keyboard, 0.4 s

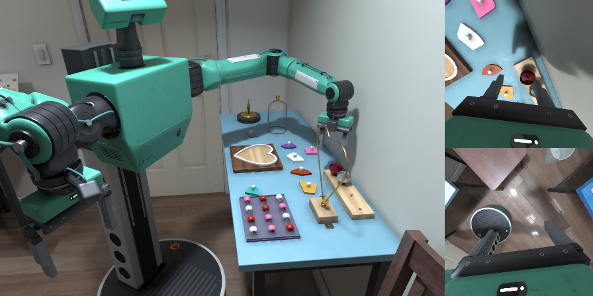R -256 370 392, 0 100 0, -49 0 -87, 110. L 379 526 1012, -1 100 0, 81 1 -58, 66. Base. Camera 654, -2 45 89, 100 5 0

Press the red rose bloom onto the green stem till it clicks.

L> d11 f25 s27
